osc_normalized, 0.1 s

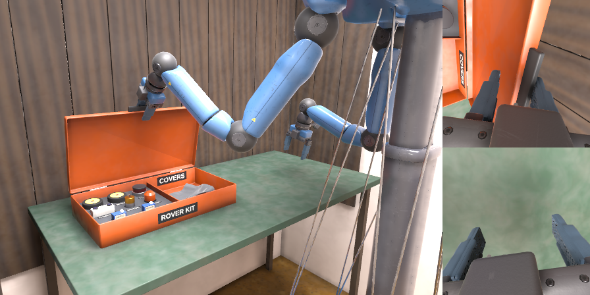R 445 -209 112, 24 0 -97, 97 0 24, 94. L 585 479 343, 71 0 -71, 71 0 71, 44. Base. Camera -461 990 492, 75 -62 -24, -64 -77 1

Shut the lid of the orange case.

[0.000, 0.000, 0.000, 0.000, 0.000, 0.000, -1.00, -0.066, 0.001, -0.016, 0.000, 0.000, 0.000, 0.07, 0.000, 0.000, 0.000]
